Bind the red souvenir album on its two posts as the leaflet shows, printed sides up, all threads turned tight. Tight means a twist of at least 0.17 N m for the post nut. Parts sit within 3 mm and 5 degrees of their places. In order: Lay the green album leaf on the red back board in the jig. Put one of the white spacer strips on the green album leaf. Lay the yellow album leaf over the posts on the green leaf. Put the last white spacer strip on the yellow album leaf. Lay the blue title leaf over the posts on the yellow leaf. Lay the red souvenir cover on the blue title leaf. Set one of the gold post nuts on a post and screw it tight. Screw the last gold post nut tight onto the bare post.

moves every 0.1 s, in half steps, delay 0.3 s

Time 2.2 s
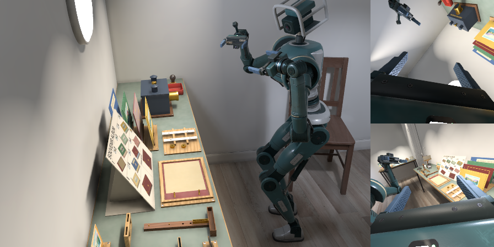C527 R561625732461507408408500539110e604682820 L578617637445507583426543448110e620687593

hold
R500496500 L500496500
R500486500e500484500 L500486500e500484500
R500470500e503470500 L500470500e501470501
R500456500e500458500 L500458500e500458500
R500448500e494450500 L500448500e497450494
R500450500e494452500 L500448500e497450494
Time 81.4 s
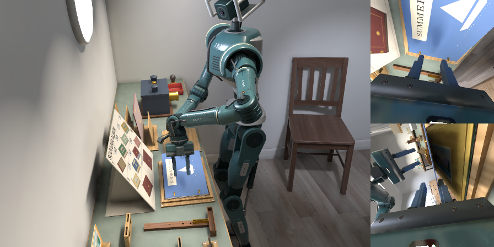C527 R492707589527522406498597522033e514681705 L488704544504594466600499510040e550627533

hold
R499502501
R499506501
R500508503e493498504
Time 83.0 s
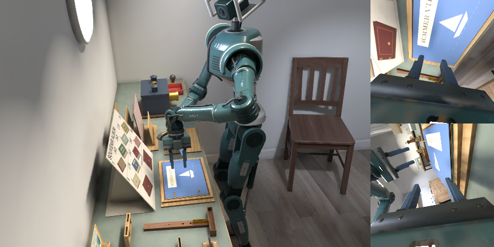C527 R491707600526522406498597523060e513682715 L484699555503596473600500510040e547628533

R488448559495496524500 L466456600521500502500
R485456559492494532500 L467456598521500502500
R482462556492494535500 L464454598521500502500
R482466553491496537500 L464454598523500500500
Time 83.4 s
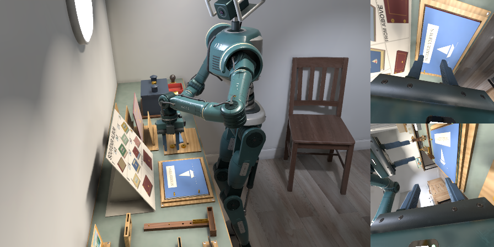C527 R489696614525523406490597521060e510681730 L477690575501599488599500510040e538634536

R482466553491496537500 L464456598523500500500
R482466553491496537500 L464456598521500502500
R482466553492494538500 L460458597521500502500
R482466553492494538500 L453464592523500503500
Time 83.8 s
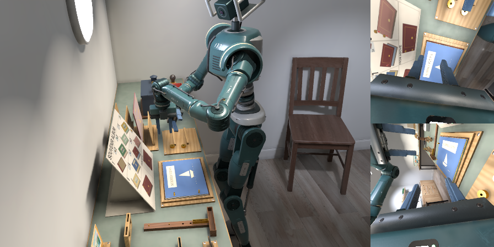C527 R485688626522524405464592515060e509678742 L469680597500600504599499510040e525639543

R481464555491496537500 L443472588523500503500
R483466555491496537500 L432478585525500503500
R483466555492494538500 L422484583525500503500
R482466553492494538500 L418486579525500503500
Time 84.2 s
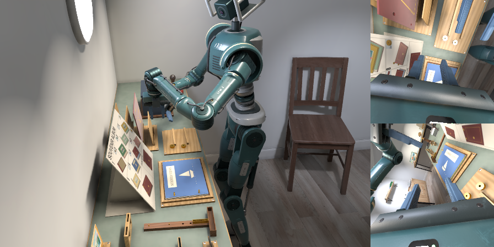C527 R481680637518524405439579508060e510675752 L460672617498598520600500510040e511643553

R482464553492496535500 L419490578525500503500
R482464553492496535500 L427496571523500503500
R482464553491496537500 L437506561520500503500
R482466553492496538500 L452520546514498503500
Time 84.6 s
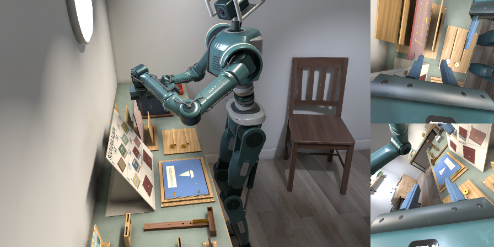C527 R477673649515523404419559501060e512671761 L444668635497593538600499510040e499644567

R482466553492496538500 L468534531508498503500
R483464555492494538500 L486542517
R482466553491494537500 L494542508
R485468548492496532500 L499532504
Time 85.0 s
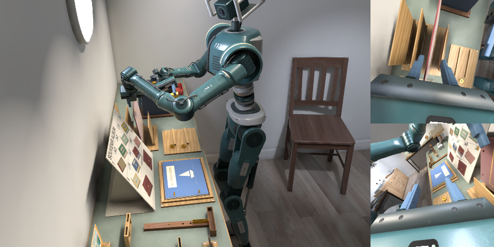C527 R473665661511521403406534496060e516667768 L432670647496587549600499509040e493645578

R487474541494496528500 L500520503
R490480530495498521500 L501508501
R493488518497498514500 L501504499
R497494508
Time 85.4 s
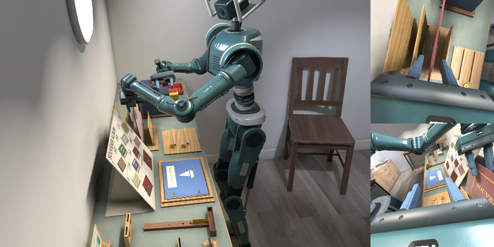C527 R470658672510518402401509492060e519664774 L430678649496587550600500510040e493649581

hold
R500500500
hold
R500500500500500500515 L500500500500500500460
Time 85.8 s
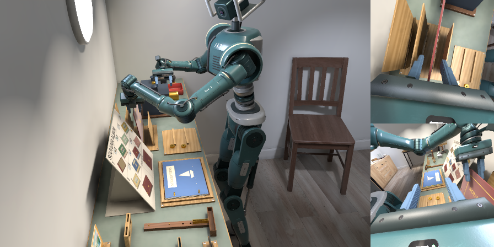C527 R468656676510517402400500490060e520664775 L431679649495587550600500510040e494649581

L501500501
L504500501
L508500500
L511500500
L514500500
L514500500
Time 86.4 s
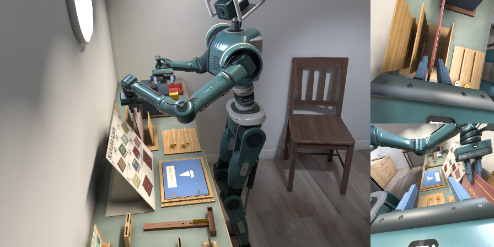C527 R468656676510517402400500490075e520664775 L431679649495587550600500510017e494649581

L508502500
L506500500
L503494500
L500482500
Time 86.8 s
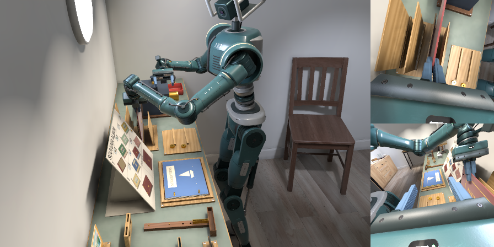C527 R469656676510517402400500490075e520664775 L434679650497587550600498509004e495650579

L500462500
L500446500
L502432490e486468488
L505424479e488462481
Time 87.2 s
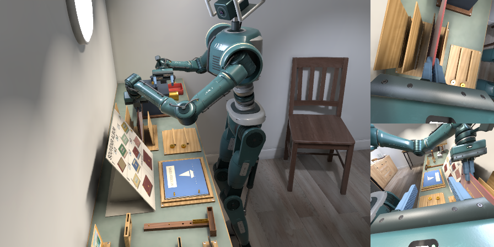C527 R468656676510517402400500490075e520664775 L435677650496587549600499510004e495650579

L508422459
L511426442
L514430428
L516434421
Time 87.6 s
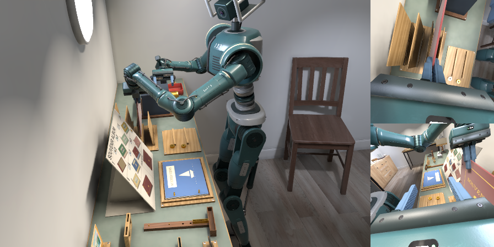C527 R468656676510517402400500490075e520664775 L436664648495587549600500510004e493644576

L524440424
L534446434
L552460453e534472445
L573472472e544478441
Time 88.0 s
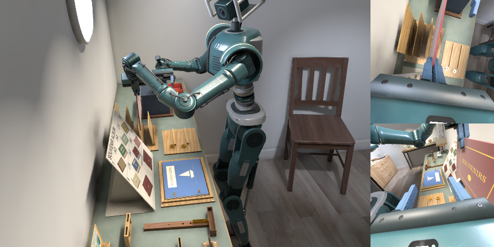C527 R468656676510517402400500490075e520664775 L438649633495587550600500510004e495637568

R501500499 L591482488e548494449
L600488500
L595494506
L582494507
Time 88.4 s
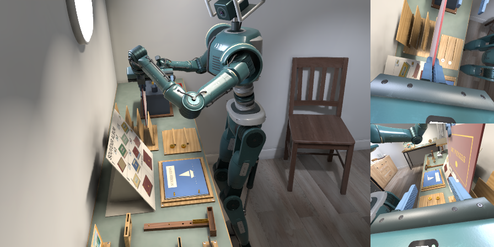C527 R468656676510517402400500490075e520664775 L449639622495587550599500510004e502633556

L558496505
L535498502
L516500502
L504500501500500500500
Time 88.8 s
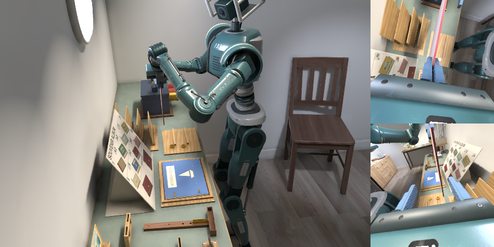C527 R469656676510517402400500490075e520664775 L469637623495587550599500510004e512633549

hold
L500498500
R501500499500500500460
R502502487500500500460
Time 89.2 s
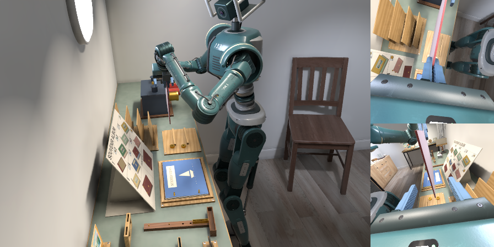C527 R469656675510517402400500490075e520664775 L474637623495587550599500510004e514633547

R502502473500500500460
R504502452500500500460
R505504439499500499460
R505504448499500499460
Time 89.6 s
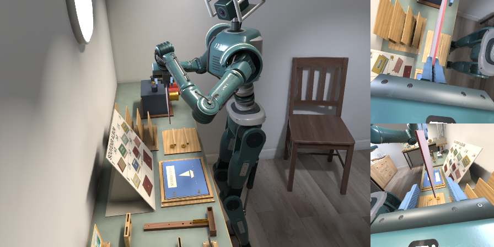C527 R469656675510517402400500490061e520664775 L474637623495587550600500510004e514633547

R502504465500500500466
R502502482
hold
hold
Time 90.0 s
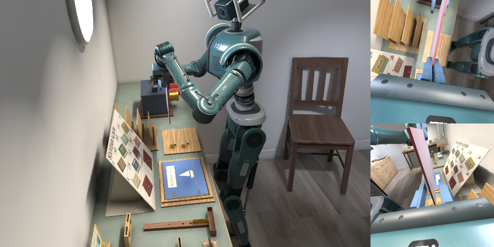C527 R470657664510517402401500490025e515667769 L474637623495587550600500510004e514633547

hold
L503500503501504499524
hold
hold
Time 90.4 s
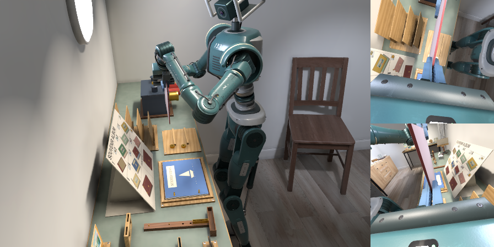C527 R470657661511517402401500489004e514668767 L473637623494587549599501511004e514633547

R500498500
hold
hold
R500500500
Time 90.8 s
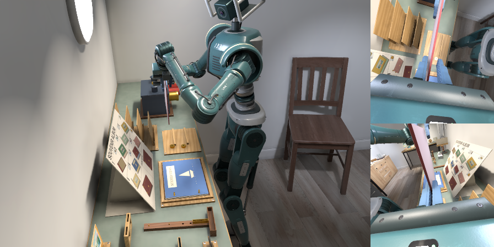C527 R470657661510518402401500490004e514668767 L474637623495587550600500510027e514633547

R500506497 L501498496
R502514493 L500494489
R503530486499500499500 L502488473499500499500
R503546477499500496500 L505484456497500500500
R506556466500502489500 L510492435492500500500
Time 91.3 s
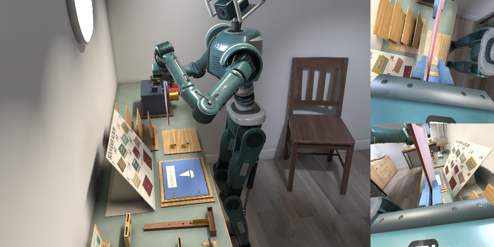C527 R470658661510518402401500490004e514668767 L474637622495587550600500509028e514633547

R511556459502502482500 L513506421487500498500e552472464
R515546455505502473500 L516524413482500498500e569466459
R516534454506502466500e495514469 L519540410476500498500e570472466
R515526452506504463500 L519552410473500498500
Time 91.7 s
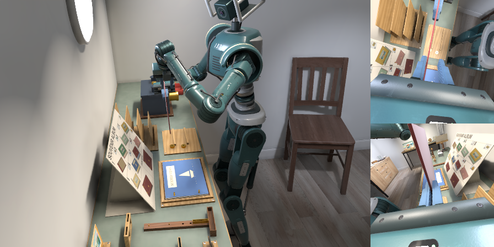C527 R471668655510517402401506491004e516672763 L475635612496589546600500509028e519631543

R516526454506504463500 L519556410475500497500
R518524452505504462500 L517554408473500498500
R518524452505504462500 L519554407473500498500
R518524452505502462500 L519554407473500498500
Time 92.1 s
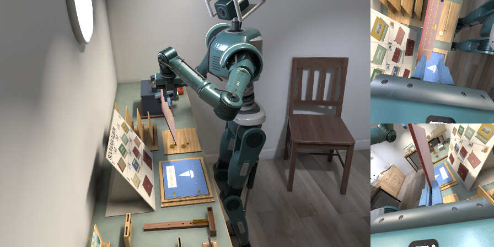C527 R474676645513520403405531494004e514675757 L479644592497595531600500510028e533625536

R516526454506502463500 L519554410473500498500
R518526452506504463500 L517552411473500498500
R518524452505504462500 L517552414473500498500
R516524454505504462500 L516552427476498498500
